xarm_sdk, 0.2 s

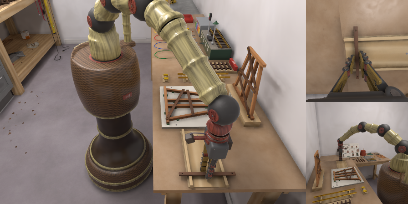R 809 -96 36, 1 0 -100, -75 66 0, 17. Camera 1008 -526 690, -58 52 -63, 67 74 -1
arm.set_servo_cartesian([809.4, -96.4, 35.7, -179.8, 0.3, -131.1])
arm.set_gripper_position(110)

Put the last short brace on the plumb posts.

arm.set_servo_cartesian([809.0, -96.4, 35.1, -179.9, 0.2, -131.1])
arm.set_gripper_position(1)
